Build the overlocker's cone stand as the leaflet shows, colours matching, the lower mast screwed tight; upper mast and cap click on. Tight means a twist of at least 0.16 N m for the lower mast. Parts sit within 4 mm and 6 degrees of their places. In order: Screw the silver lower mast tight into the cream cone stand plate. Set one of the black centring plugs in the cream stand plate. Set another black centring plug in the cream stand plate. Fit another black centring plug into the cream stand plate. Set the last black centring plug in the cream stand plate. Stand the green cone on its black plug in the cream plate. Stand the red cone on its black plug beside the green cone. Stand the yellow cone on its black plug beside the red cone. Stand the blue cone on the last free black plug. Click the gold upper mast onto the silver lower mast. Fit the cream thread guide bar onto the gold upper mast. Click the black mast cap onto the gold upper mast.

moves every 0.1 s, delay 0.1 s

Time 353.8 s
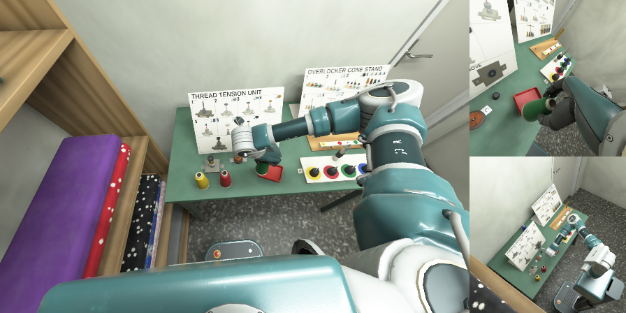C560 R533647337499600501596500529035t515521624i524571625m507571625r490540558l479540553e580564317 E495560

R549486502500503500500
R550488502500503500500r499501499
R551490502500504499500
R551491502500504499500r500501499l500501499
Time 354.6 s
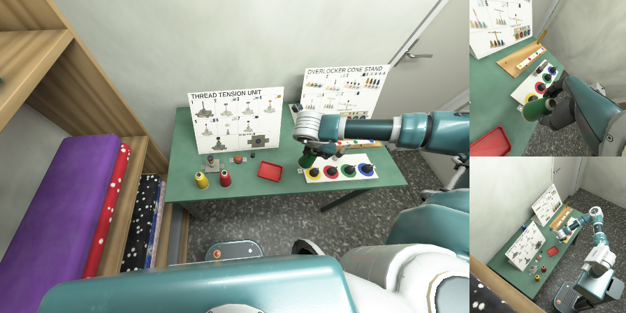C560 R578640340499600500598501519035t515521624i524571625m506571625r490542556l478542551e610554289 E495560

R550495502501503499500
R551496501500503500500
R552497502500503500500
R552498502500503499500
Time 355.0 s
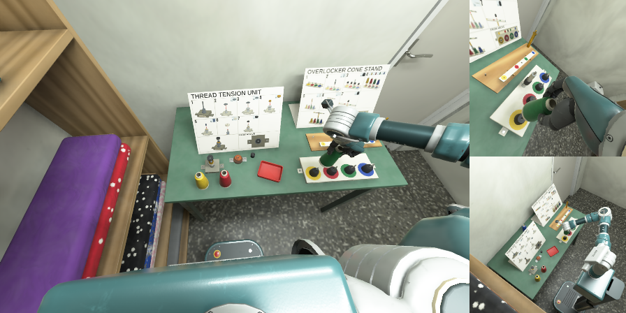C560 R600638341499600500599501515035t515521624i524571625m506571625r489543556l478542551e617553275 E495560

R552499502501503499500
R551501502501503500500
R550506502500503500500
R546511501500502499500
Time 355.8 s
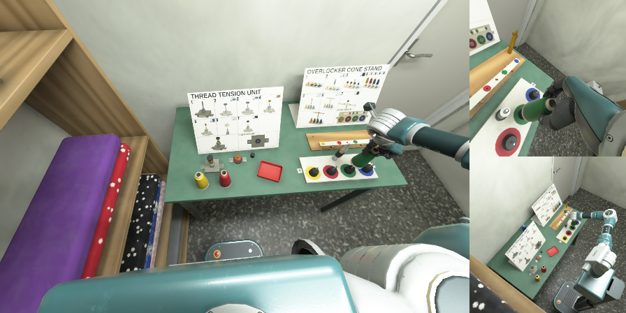C560 R633647343500600500600500509035t515521624i524571625m506571625r489543556l478542551e619555269 E495560

hold
Rt499511498
hold
R499501499
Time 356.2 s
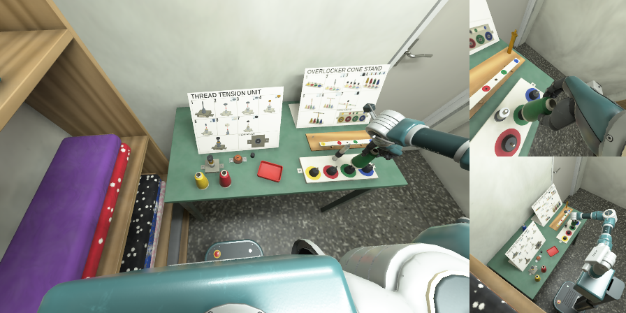C560 R633646343500600501600500509035t515521624i524571625m506571625r489543556l478542551e619555269 E495560

R499505499
R499510498
R499512498
R499516499
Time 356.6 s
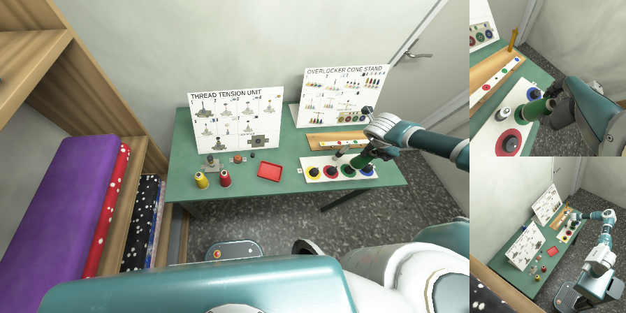C560 R633651343500600501600500509035t514521624i524571625m506571625r489543556l478542551e618556271 E495560

R499522499
R498524499
R499520499
R499515498
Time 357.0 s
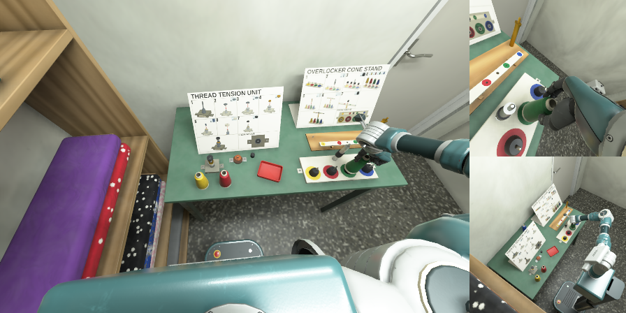C560 R633661343500600500600500509035t514521624i524571625m506571625r489543556l478542551e616559276 E495560

R499511498
R499507498
hold
hold
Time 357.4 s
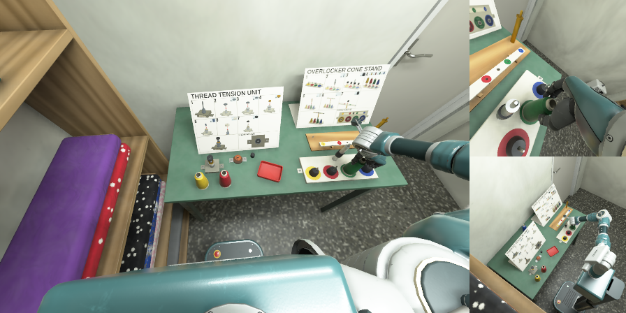C560 R633664343500600501600500509035t514521624i524571625m506571625r489543556l478542551e616560278 E495560

hold
R500499499t501506499i500498500m500496499
R500498499t500501500i500500501m500499500
R499497499t500499500i500501500m500501500
R499494499t500499500i500502500m500502500
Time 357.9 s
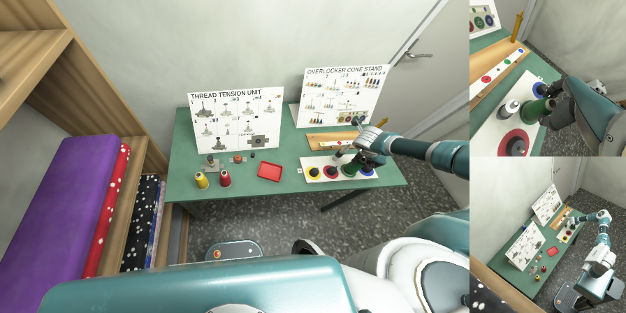C560 R633664343500600501600500509037t515519625i524571626m506572626r489543556l478542551e616560278 E495560

R499484499t500498500i500503500m500502500
R497474499t500497500i500503500m500503500
R488467498t500494500i500507500m500507500r500500503l500499503
R476465497r500499503
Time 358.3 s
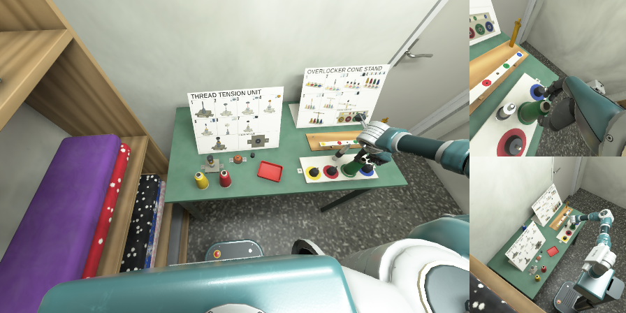C560 R631654343500600501600500509044t514516625i524575626m506576626r490542556l478542551e618557273 E495560

R462471496r500498507l501498506
R452481495r500499504l500499503
R447488494l500500503
R445491494r500500502l500500502
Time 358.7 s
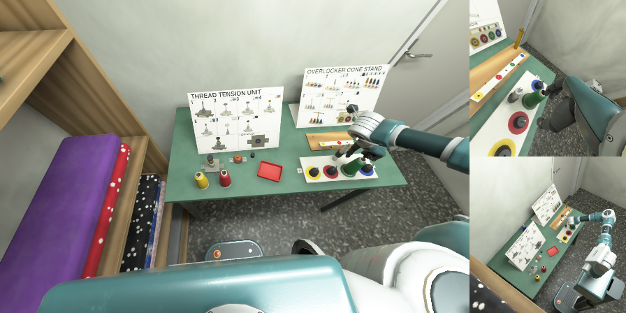C560 R613645342500600501600500509052t514513625i524580626m506580626r490541562l478540556e618556272 E495560

R445494494
R445496494r500500502
R445497494r500500502l501500501e487499529
R445497494e486500529
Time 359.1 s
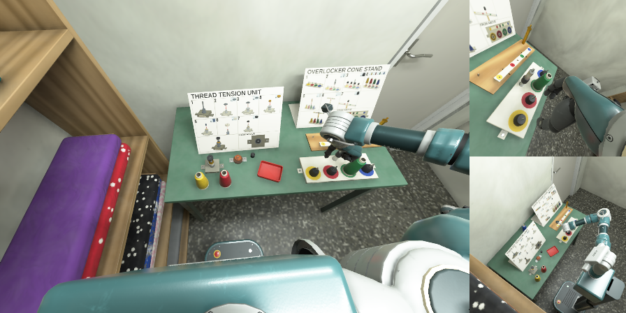C560 R590643339500600501600500509052t514513625i524580626m506580626r490541564l478540558e614557283 E495560

R445497494e482504531
R445499493r500499501l500499501e480505532
R445499494
R445499494
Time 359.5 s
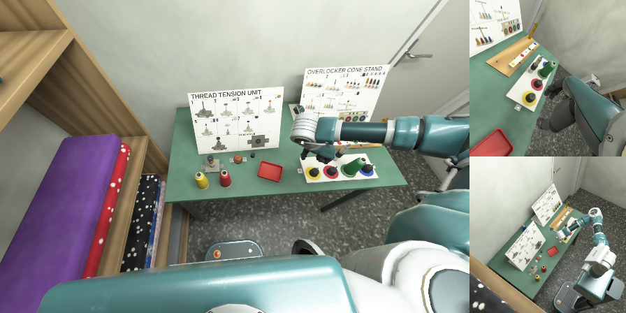C560 R566642337500600501600500509052t514513625i524580626m506580626r490540566l478539559e605559297 E495560

R445500494l501500500
R446500494
R446501494e461503533
R445501494e455496534
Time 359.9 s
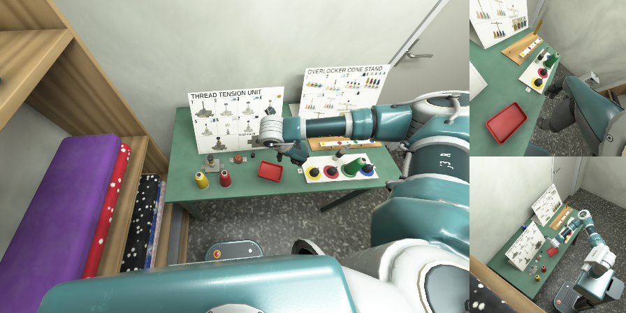C560 R543643334500600501600500509052t514513625i524580626m506580626r490540566l479539559e589563312 E495560

R445501494e451492532
R446502494e449497527
R446503494e447497523
R446505494e448501518
